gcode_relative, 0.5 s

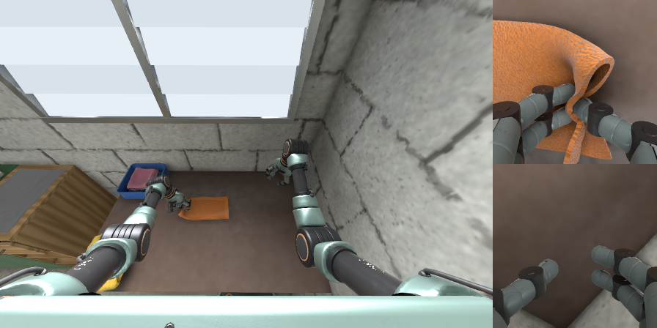R 578 -136 208, 10 17 -98, 70 69 19, 29, tips 0 -24 146, 12 23 147, -12 23 147. L 522 334 19, 0 -21 -98, 0 98 -21, 0, tips 0 6 142, 12 -7 144, -12 -8 145. Base. Head 0 50. Camera 130 1 858, 64 0 -77, 0 -100 0

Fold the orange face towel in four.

T1 G91 G1 X0.0 Y0.0 Z0.0 A0.0 B0.0 C0.0 S29.6
T2 G91 G1 X-0.1 Y-7.8 Z24.9 A2.7 B-0.1 C0.0 S0.0
